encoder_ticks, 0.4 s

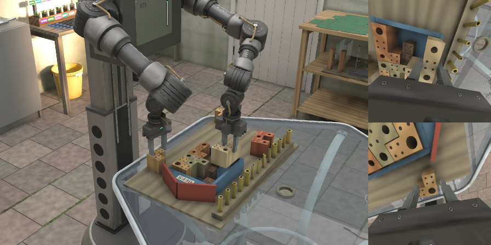R joints 66 5 -128 124 -70 -42 40, 228 -116 837, 0 1 -100, -18 -98 -1, 53. L joints 74 0 -109 78 -68 -12 77, 473 18 868, 1 0 -100, 100 -2 1, 35. Torso joints 871. Base. Camera 1184 -1312 1772, -50 72 -47, 82 57 1
2793,2100,595,3459,1254,1566,2504,53,2893,2043,804,2934,1274,1912,2928,35,871,0,0,2048

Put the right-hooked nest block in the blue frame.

2793,2100,595,3459,1254,1566,2504,53,2857,2033,784,2878,1309,1904,2886,0,871,0,0,2048
